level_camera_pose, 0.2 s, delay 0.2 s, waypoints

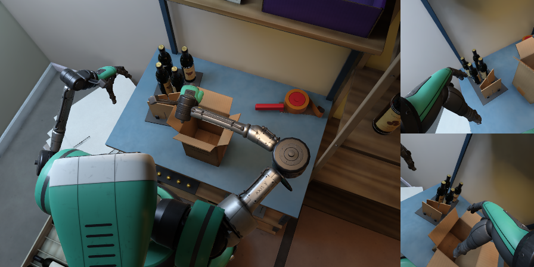R -137 1064 569, -14 99 2, 18 0 98, 96, tips 15 -12 123, 23 106 124, 6 106 125, -10 40 66, -21 39 60. L -389 1084 665, 24 97 -9, -36 0 -93, 96, tips 15 12 123, 23 -106 124, 6 -106 125, -10 -40 73, -22 -38 68. Base. Camera 1448, -7 92 39, 100 8 0
R466766392486599502518500598096t500500500i500500500m500500500r500500500l500500500 L403771416524597491464500407096t500500500i500500500m500500500r500500500l500500500 B500500500

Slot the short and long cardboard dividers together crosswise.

Ri500499500m499500500 L403771416523597491463500407096i500501500r500500495l500499492
